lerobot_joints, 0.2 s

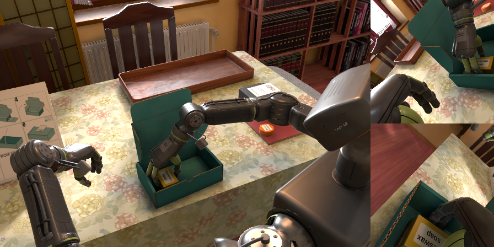R joints 83 8 -80 77 87 -60 -9, 498 123 793, 0 0 -100, 25 97 0, 47, tips 15 15 124, 24 77 126, 6 77 125, -10 43 56, -22 42 51. L joints 81 63 -54 78 111 -81 -40, 525 341 927, 9 -15 -99, -54 82 -17, 28, tips 15 -26 124, 24 -69 125, 6 -68 125, -10 -40 66, -21 -39 59. Torso joints 233. Base. Camera -143 529 1544, 64 -50 -58, -63 -77 -5
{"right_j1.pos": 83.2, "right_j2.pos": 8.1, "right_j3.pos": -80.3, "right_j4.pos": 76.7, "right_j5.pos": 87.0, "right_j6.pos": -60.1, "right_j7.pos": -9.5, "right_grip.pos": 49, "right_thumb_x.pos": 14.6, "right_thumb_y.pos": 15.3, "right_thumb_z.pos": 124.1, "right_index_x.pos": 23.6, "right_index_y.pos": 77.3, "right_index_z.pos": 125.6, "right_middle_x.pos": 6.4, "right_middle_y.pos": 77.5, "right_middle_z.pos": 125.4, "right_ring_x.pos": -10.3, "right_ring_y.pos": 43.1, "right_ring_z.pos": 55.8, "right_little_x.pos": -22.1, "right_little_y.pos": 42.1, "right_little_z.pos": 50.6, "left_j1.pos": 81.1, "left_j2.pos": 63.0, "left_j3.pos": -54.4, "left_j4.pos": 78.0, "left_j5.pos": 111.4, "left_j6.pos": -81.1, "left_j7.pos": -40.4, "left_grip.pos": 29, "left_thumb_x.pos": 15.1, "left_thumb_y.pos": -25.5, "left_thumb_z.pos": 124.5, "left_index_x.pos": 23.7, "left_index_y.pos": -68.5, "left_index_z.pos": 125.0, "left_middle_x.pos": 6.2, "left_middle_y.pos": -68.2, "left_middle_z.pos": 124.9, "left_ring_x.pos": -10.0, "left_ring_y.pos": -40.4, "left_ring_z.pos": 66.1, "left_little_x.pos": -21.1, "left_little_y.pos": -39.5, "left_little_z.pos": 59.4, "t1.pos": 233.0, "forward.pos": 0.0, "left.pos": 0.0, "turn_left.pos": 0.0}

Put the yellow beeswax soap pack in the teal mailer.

{"right_j1.pos": 83.2, "right_j2.pos": 8.1, "right_j3.pos": -80.4, "right_j4.pos": 76.5, "right_j5.pos": 87.0, "right_j6.pos": -60.2, "right_j7.pos": -9.5, "right_grip.pos": 54, "right_thumb_x.pos": 14.6, "right_thumb_y.pos": 12.0, "right_thumb_z.pos": 124.2, "right_index_x.pos": 23.8, "right_index_y.pos": 80.6, "right_index_z.pos": 125.4, "right_middle_x.pos": 6.4, "right_middle_y.pos": 80.7, "right_middle_z.pos": 125.5, "right_ring_x.pos": -10.6, "right_ring_y.pos": 42.6, "right_ring_z.pos": 55.6, "right_little_x.pos": -21.7, "right_little_y.pos": 42.1, "right_little_z.pos": 50.5, "left_j1.pos": 81.1, "left_j2.pos": 62.9, "left_j3.pos": -54.4, "left_j4.pos": 77.9, "left_j5.pos": 111.4, "left_j6.pos": -81.1, "left_j7.pos": -40.4, "left_grip.pos": 29, "left_thumb_x.pos": 15.4, "left_thumb_y.pos": -26.4, "left_thumb_z.pos": 123.9, "left_index_x.pos": 24.0, "left_index_y.pos": -67.8, "left_index_z.pos": 124.9, "left_middle_x.pos": 6.3, "left_middle_y.pos": -68.3, "left_middle_z.pos": 124.8, "left_ring_x.pos": -10.0, "left_ring_y.pos": -40.5, "left_ring_z.pos": 66.3, "left_little_x.pos": -20.8, "left_little_y.pos": -39.5, "left_little_z.pos": 59.4, "t1.pos": 233.0, "forward.pos": 0.0, "left.pos": -0.1, "turn_left.pos": 0.0}
